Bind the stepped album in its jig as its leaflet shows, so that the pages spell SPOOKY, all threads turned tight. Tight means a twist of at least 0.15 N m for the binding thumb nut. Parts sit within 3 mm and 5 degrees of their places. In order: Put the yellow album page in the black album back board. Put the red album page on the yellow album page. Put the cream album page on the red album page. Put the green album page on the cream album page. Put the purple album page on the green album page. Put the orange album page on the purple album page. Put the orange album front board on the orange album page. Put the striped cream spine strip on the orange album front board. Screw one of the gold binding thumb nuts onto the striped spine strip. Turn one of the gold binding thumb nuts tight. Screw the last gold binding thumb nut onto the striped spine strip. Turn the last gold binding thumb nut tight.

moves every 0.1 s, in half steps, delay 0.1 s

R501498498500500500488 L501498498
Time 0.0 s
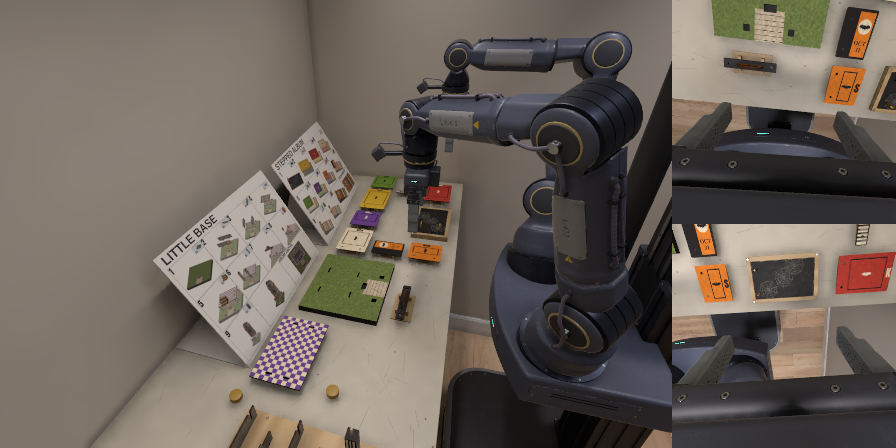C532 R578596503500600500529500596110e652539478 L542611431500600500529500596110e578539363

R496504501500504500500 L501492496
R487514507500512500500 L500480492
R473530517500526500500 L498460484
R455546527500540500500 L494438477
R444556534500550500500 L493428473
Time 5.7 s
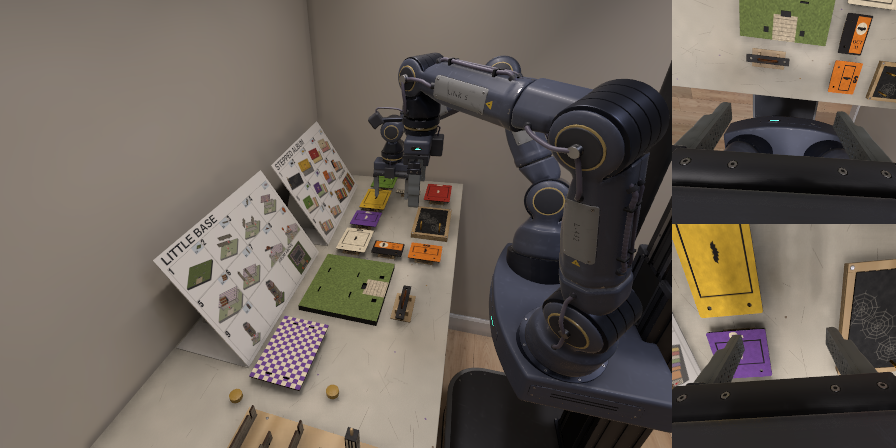C532 R541646521499600501595501469088e609552503 L540591424500600500529500596110e581538357

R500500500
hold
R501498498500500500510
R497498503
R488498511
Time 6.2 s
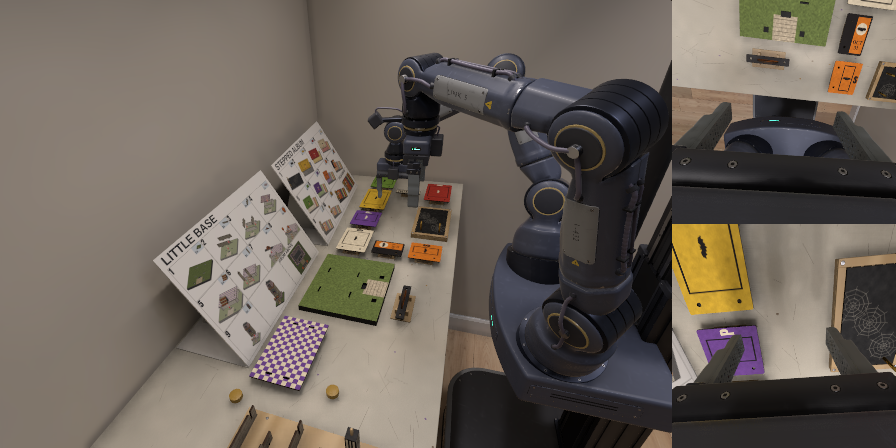C532 R542646520500600500595500469088e609551502 L540591424500600500529500596110e581538357

R472498527
R455498544
R445504554
R440510560
R452522547
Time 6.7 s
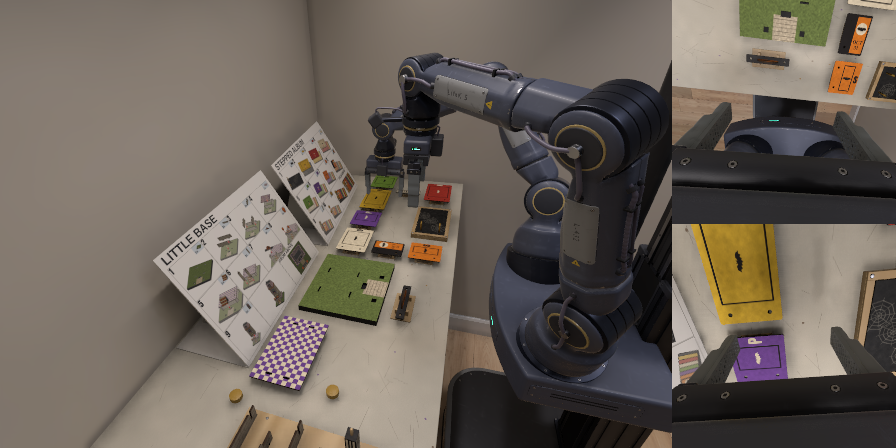C532 R532646529500600500595500469098e601557506 L540591424500600500529500596110e581538357

R472538527
R488540511
R497528503
R500514500
hold
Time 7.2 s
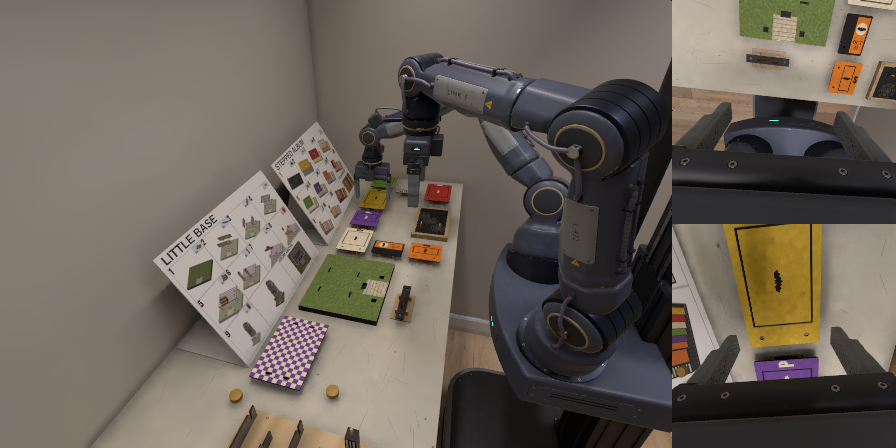C532 R525655536500600500595500469098e592566510 L540591424500600500529500596110e581538357

hold
hold
R501510496
R501524496500498500500
R501528498
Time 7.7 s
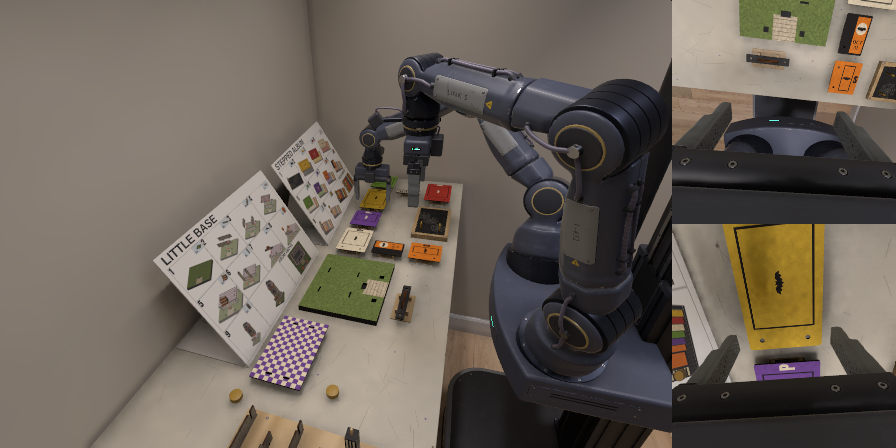C532 R525657536500600500595500469098e592566510 L540591424500600500529500596110e581538357

R501522498
R501512498
hold
R502498500
hold
R502498500500500500490
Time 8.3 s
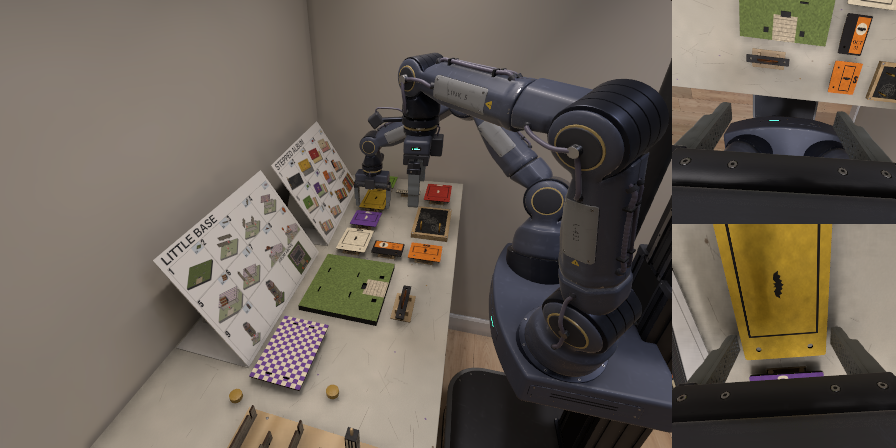C532 R525662536500600500595500470098e591568511 L540591424500600500529500596110e581538357

hold
R501498498
hold
R501496498
R501482498
R501462498
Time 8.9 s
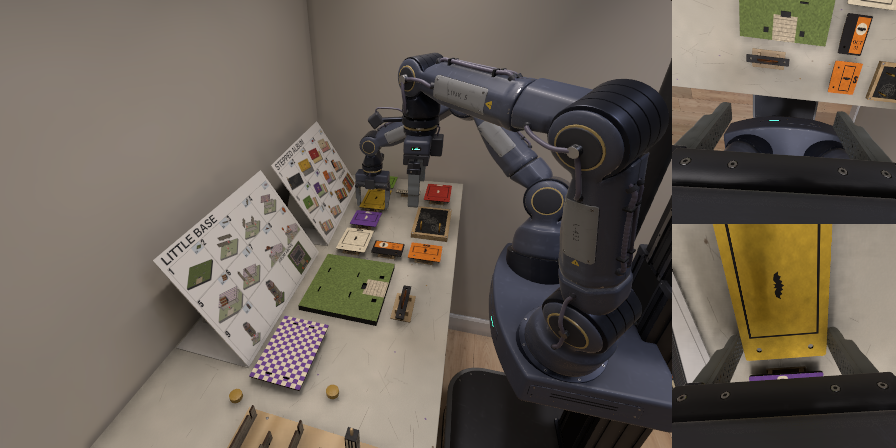C532 R525662536500600500595500470090e591568511 L540591424500600500529500596110e581538357

R508434492
R518418481e534462486
R543438457e551452482
R567468437
R578490424
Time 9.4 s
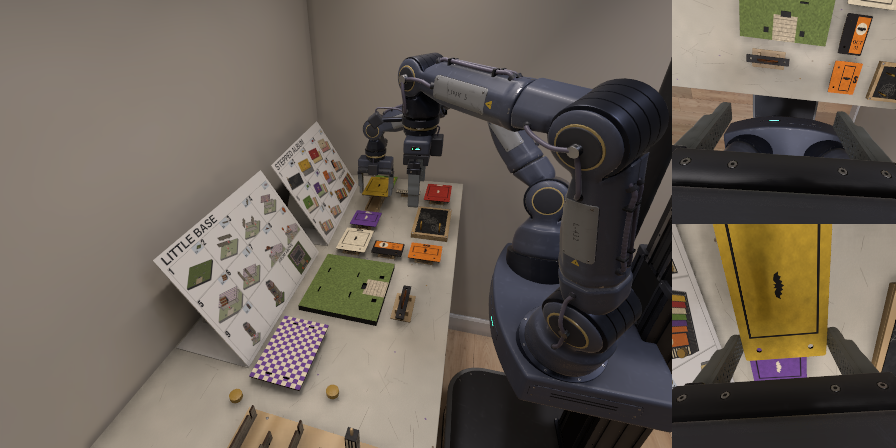C532 R529647532500600500595500470090e598560507 L540591424500600500529500596110e581538357

R578496424
R580500421
R578500424
R578498424
R578498424
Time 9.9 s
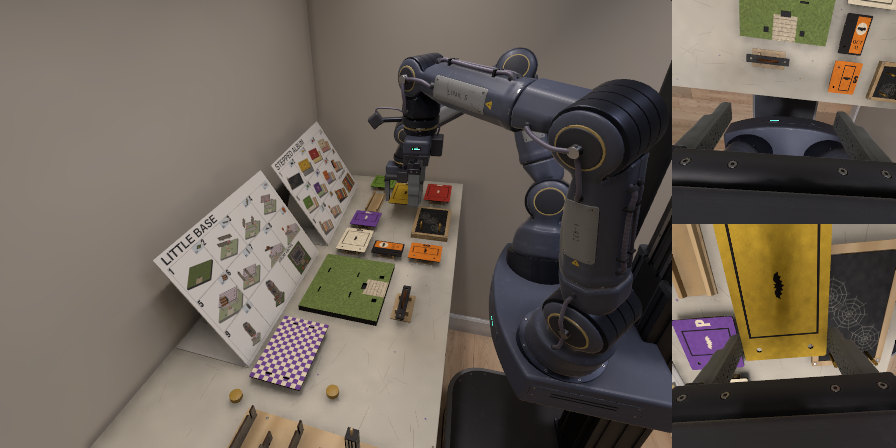C532 R550646511500600500595501470090e616547498 L540591424500600500529500596110e581538357

R572498431
R560500442
R540506462
R520512481
R508508492
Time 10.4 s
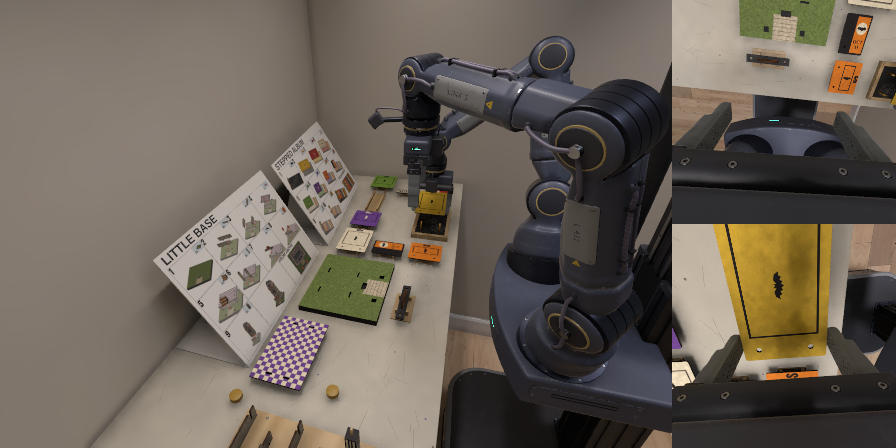C532 R567647495500600500595501470090e630542492 L540591424500600500529500596110e581538357

hold
hold
R498504492500502500493
R495510487
R495514489
